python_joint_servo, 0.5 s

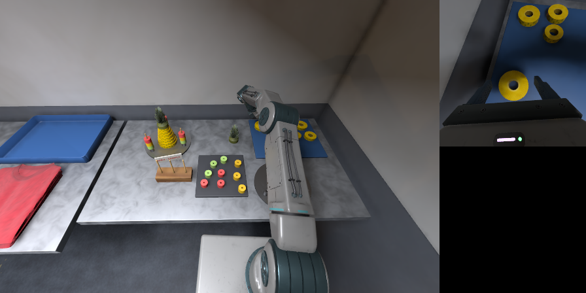R joints 3 67 19 50 -57 66 -81, 793 -61 68, 19 -53 -83, -94 -34 1, 92. Torso joints 506. Base. Camera 2 153 715, 66 3 -75, 4 -100 0
arm.servo_j([0.054, 1.173, 0.337, 0.880, -0.998, 1.150, -1.411])
arm.gripper.move(0.092)
torso.move(0.506)
base.move(0.000, 0.000, 0.000)

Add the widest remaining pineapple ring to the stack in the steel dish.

arm.servo_j([0.055, 1.185, 0.337, 0.886, -1.011, 1.135, -1.395])
